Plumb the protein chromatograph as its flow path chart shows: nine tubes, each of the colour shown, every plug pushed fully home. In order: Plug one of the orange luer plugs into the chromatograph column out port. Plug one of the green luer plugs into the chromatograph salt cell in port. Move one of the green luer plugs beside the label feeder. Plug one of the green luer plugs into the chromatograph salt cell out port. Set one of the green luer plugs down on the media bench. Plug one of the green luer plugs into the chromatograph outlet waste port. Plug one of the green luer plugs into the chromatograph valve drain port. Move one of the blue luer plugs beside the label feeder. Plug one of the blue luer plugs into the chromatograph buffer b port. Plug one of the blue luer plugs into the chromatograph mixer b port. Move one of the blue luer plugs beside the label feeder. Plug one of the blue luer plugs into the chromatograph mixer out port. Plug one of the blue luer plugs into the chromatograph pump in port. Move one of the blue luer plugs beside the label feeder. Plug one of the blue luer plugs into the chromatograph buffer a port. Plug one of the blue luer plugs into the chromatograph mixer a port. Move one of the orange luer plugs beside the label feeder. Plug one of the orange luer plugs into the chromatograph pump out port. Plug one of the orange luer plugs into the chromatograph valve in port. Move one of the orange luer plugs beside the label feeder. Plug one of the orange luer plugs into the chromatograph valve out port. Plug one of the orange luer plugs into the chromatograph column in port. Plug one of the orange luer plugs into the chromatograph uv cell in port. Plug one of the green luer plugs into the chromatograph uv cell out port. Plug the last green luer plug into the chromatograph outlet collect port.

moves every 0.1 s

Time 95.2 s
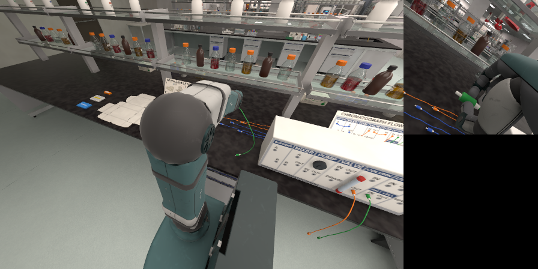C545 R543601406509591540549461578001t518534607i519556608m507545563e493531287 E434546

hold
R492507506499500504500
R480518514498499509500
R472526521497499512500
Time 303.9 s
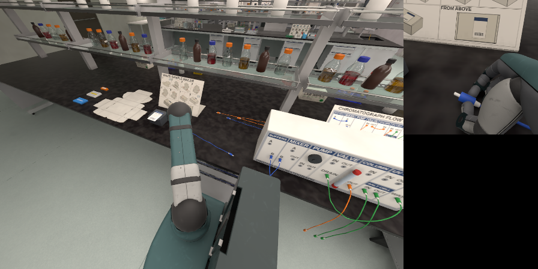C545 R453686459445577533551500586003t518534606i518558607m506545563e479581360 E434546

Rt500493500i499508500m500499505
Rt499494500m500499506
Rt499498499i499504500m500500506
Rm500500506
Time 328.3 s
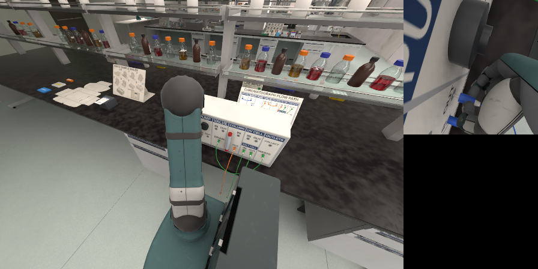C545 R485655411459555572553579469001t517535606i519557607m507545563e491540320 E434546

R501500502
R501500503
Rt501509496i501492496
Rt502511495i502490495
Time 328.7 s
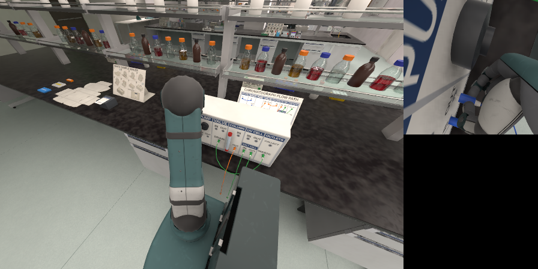C545 R486655412459555572553579469001t517535606i519557607m507545563e491540321 E434546

Rt502513494i502489494
Rt502515492i502487492
Rt503516491i501485491
Rt503518489i502484489
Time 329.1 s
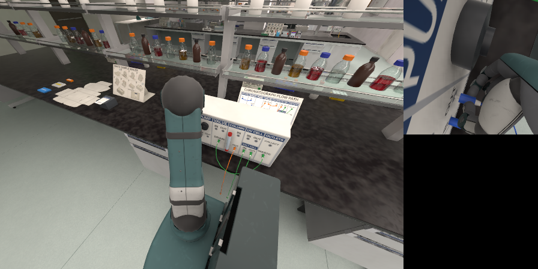C545 R486656412459555572553579469001t516535606i520557608m507545563e491540321 E434546

R500499503501500500500
R501499504502500500500
R501499505502500500500
R501499506503501500500
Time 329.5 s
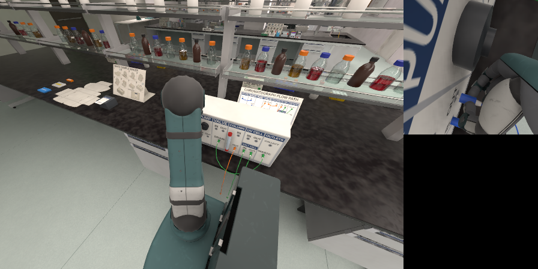C545 R486655413459554574553580471000t516536605i518557608m507545563e491540321 E434546

R502500507
R502499507
R502499508501500500500
R502499509
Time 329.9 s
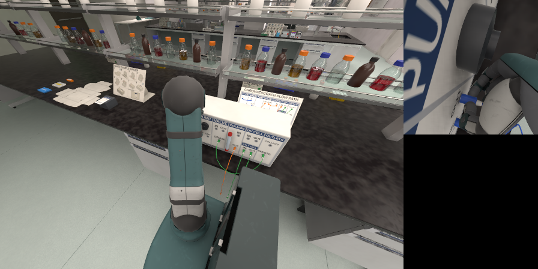C545 R487655414460552575552580472000t515536605i518557608m507545563e491540322 E434546

hold
hold
hold
R500499504
R500499502t505513493i503487493
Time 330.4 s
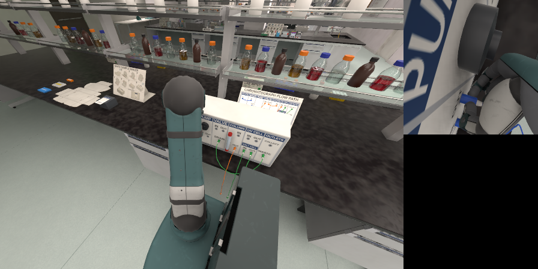C545 R487655414460552575552580472000t515536605i518557608m507545563e492540322 E434546

Rt502505498i501495498
Rt500499500i500501500
Rt500496501i500503500
R499500502t500495501i500505500
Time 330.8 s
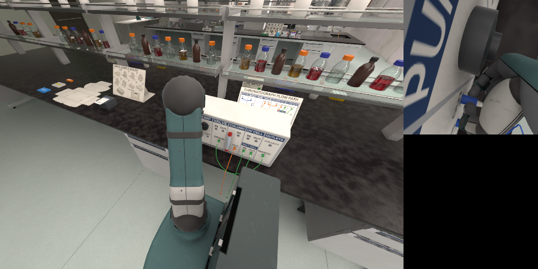C545 R487655414460552575552581472002t515534606i518559608m507545563e491540322 E434546

Rt501492501i499508499m500499505
Rt502496500i499506500m500498507
Rm500499509
hold
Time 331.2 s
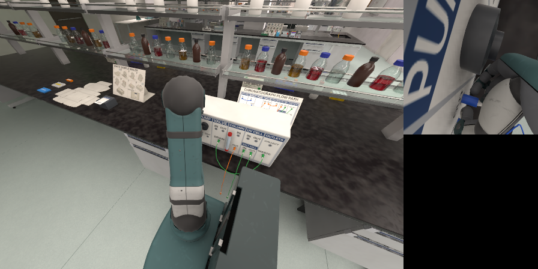C545 R487655414459552575552581472011t516528606i517566608m507543569e491540322 E434546

Rm500501504
hold
R501498496m500500502
R501496492
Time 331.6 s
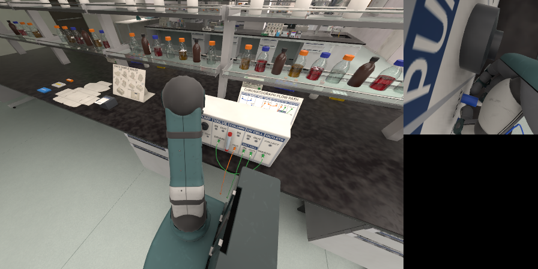C545 R487655414459552575552581472011t517528606i517566608m507544573e491540321 E434546

R502493484
R502490477500499499500
R495487473501492496500
R487486474503483493500
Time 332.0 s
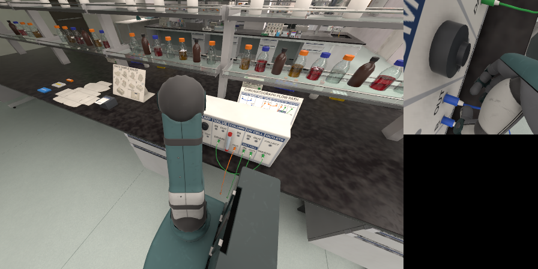C545 R487651405457552574555580476011t517528606i517566608m507543574e491536312 E434546

R480487478504478490500
R477489482504475489500
R475489484505474489500
R475489485505475489500t500497500i499503500
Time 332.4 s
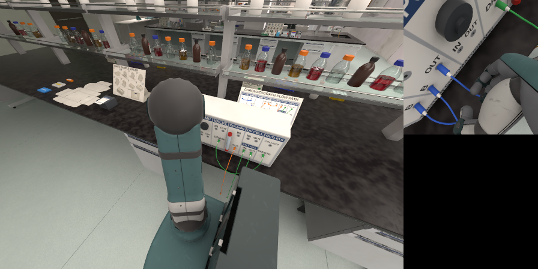C545 R477646396442556559571570504011t517528606i517566608m507543574e490533301 E434546

R475491485505475489500
R475493487505475489500i500502500
R475496488506475488500
R476499489506475488500
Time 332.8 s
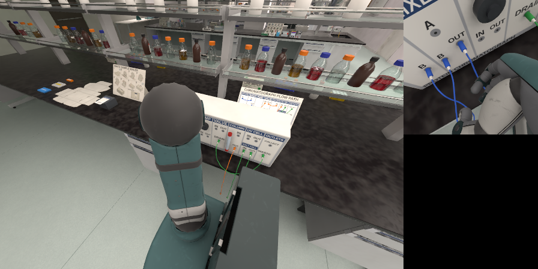C545 R467643389433563541575556536015t517525606i517569608m507543574e490532295 E434546

R477502491507475488500
R478505492507475488500
R479509493507476487500
R479511494507476487500
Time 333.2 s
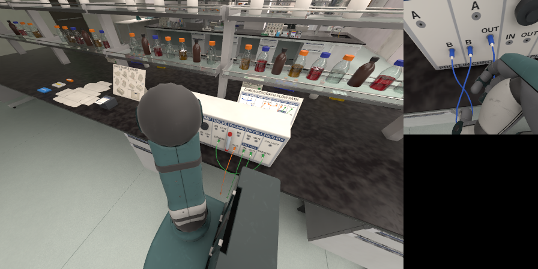C545 R459645385434572523564537567016t517525606i517569608m507543574e489532296 E434546

R480514495508477487500
R480516496508477487500
R481518497509477487500
R481520497509477487500
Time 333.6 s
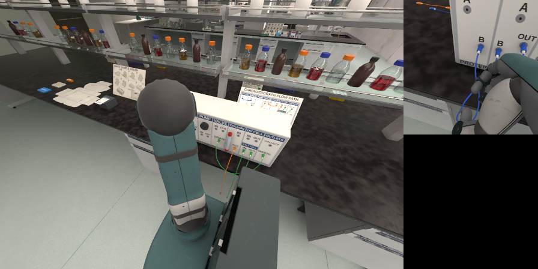C545 R451652383444582511542517589016t517525606i517569608m507543574e486534303 E434546

R482521497509477486500
R482521498510478486500
R483522497510478486500
R485523496510478486500
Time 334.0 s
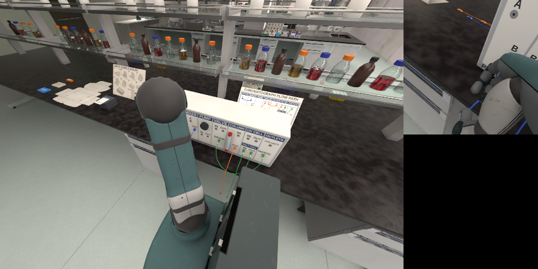C545 R446661382457590507516500599016t517525606i517569608m507543574e480537313 E434546

R487525495511479486500
R490527495512479486500
R494531494512480485500
R499534493512481484500
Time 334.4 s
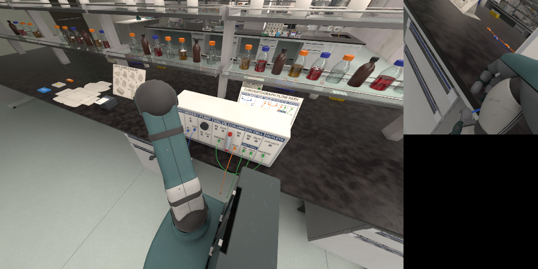C545 R442672381475596512482483597016t517525606i517569608m507543574e473544325 E434546

R505539492513482483500
R510543491514483483500
R515547490514484482500
R518548489513485482500
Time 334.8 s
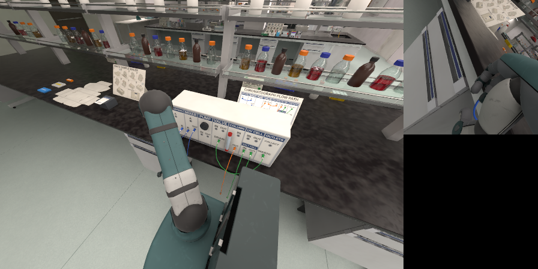C545 R447692377497596529449473582016t517525606i517569608m507543574e465561342 E434546

R520549489513486482500
R520549490514487481500
R521550491514487480500
R521550490514487480500
